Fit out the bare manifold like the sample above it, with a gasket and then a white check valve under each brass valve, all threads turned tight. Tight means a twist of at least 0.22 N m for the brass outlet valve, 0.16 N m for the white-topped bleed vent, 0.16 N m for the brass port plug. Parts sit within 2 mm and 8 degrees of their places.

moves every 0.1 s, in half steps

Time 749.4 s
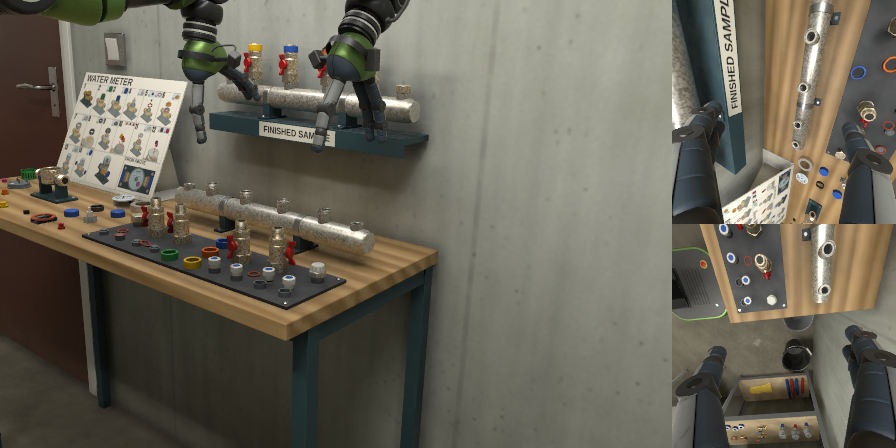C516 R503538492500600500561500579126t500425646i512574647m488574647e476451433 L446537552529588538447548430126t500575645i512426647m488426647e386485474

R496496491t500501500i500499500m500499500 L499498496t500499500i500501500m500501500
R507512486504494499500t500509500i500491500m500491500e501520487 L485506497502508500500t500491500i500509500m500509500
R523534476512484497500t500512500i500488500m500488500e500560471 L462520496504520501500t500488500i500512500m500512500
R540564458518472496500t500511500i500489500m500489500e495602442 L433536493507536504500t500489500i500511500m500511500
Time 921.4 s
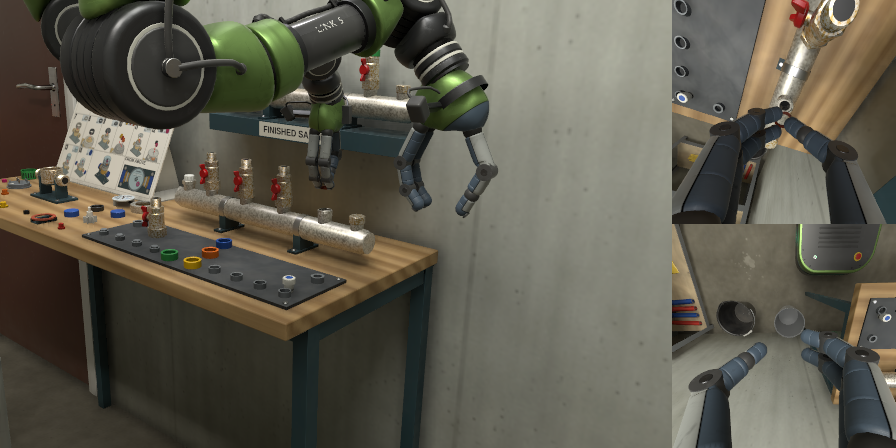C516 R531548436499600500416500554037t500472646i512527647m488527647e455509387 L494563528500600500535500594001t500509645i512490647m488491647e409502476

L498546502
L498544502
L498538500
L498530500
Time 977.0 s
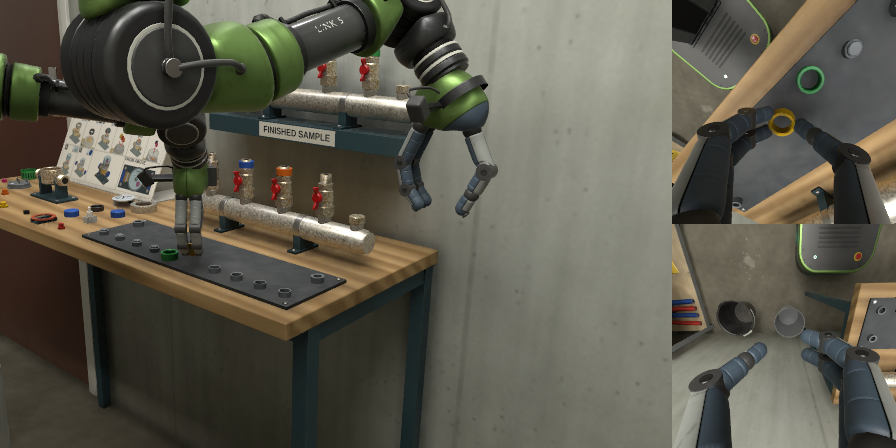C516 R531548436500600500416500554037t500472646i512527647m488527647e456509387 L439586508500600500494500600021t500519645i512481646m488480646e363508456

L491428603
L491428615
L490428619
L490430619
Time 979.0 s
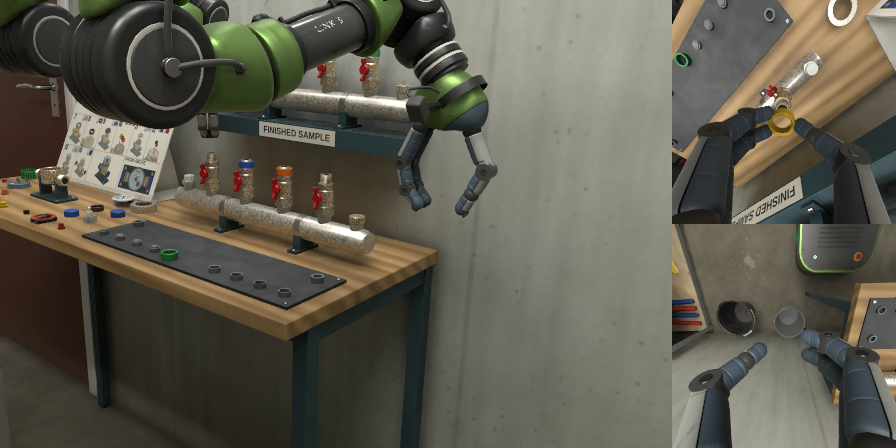C516 R531548437500600500416500554037t500472646i512527647m488527647e455509387 L434548573500600500494500600021t500519645i512481647m488480646e389506484

L500534498
L500534498
L500534498
L500530498
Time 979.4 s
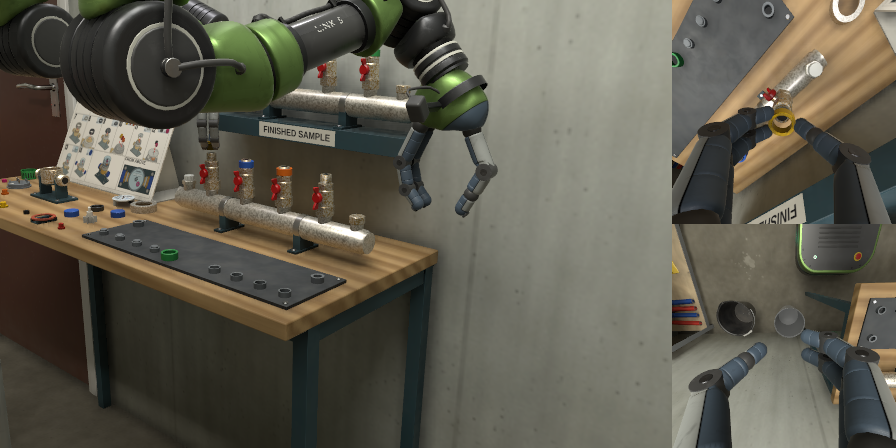C516 R531548437500600500416500554037t500472646i512527647m488527647e455509387 L434554573500600500494500600021t500519645i512481647m488481646e389506483

L500526498
L500522498
L500518498
L498516498
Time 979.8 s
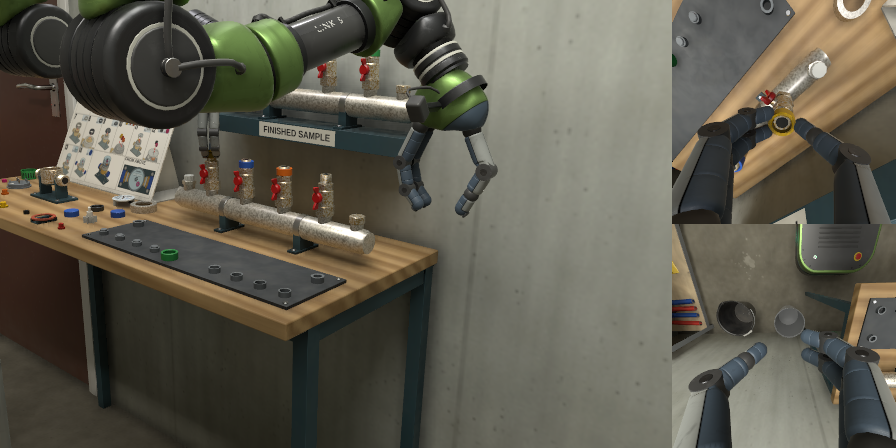C516 R531548437500600500416500554037t500472646i512527647m488527647e455509387 L434558573500600500494500600021t500519645i512481647m488481646e389506483

hold
hold
L500500498
hold
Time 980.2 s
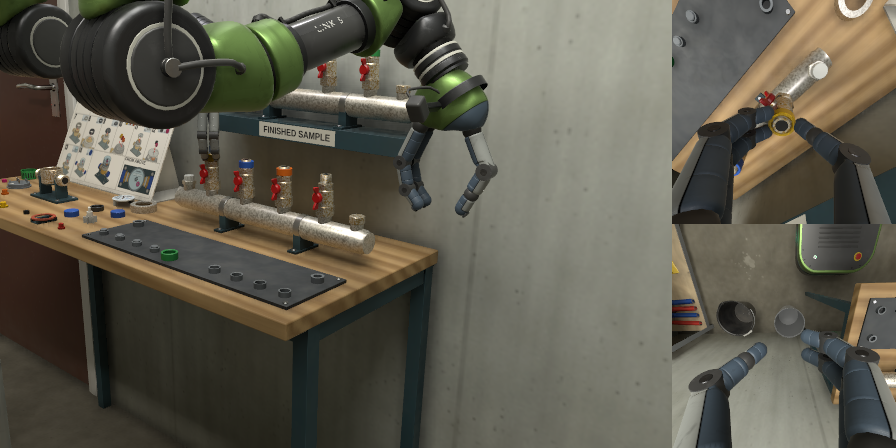C516 R531548437500600500416500554037t500472646i512527647m488527647e455509387 L434559573500600500494500600021t500519645i512481647m488481646e389506483

hold
Lt500497499i500504499m500504499
Lt500501500i500501500m500501500
Lt500501500i500498500m500498500
